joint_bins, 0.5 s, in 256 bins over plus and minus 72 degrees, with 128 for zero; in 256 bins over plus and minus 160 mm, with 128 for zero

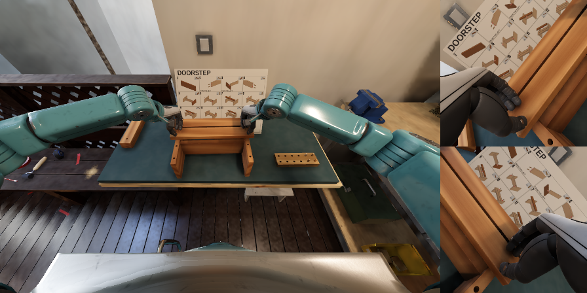R joints 68 34 -71 101 43 -71 48, 534 -109 166, 1 1 -100, 96 29 2, 22, tips 15 29 124, 21 65 126, 4 66 125. L joints 77 46 -83 105 49 -63 53, 526 171 166, 1 -1 -100, -97 23 -1, 20, tips 14 -29 123, 21 -64 125, 4 -64 125. Torso joints 407. Base. Head 0 52. Camera 107 0 583, 63 0 -78, 0 -100 0

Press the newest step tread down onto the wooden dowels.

130 129 129 131 130 125 128 102 129 120 129 128 133 128 129 135 128 130 129 129 131 130 125 128 104 128 148 131 128 115 130 128 119 130 128 128 128 128 128 128
